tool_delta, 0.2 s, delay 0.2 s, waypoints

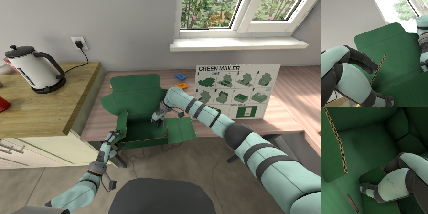R -14 564 342, 5 100 6, -94 6 -35, 0, tips 22 34 104, 16 41 105, 4 42 103. L -178 494 216, 46 46 76, 7 83 -55, 53, tips 13 -5 105, 17 -70 105, 4 -73 105. Base. Head 4 46. Camera 1406, 0 78 63, 100 1 0

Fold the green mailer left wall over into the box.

R501499514500499501500t492513495i500493496m500501500 L506505509488501497490t500492500i501504500m500500500
